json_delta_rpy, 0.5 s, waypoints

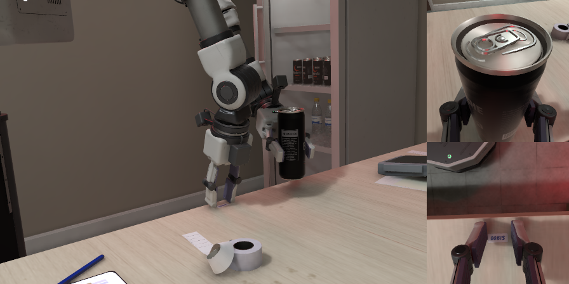R 533 -150 18, -22 20 -95, 71 71 -2, 31. L 669 -71 82, 38 -84 -38, -91 -41 0, 50. Camera 705 -997 311, -20 96 -21, 98 19 -6

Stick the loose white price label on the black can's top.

{"right": {"position": {"x": -1.8, "y": -0.2, "z": -2.3}, "rotation": {"roll": 0.3, "pitch": 0.5, "yaw": 0.0}, "grip": 0.33}, "left": {"position": {"x": -0.8, "y": -0.7, "z": 0.7}, "grip": 0.44}}
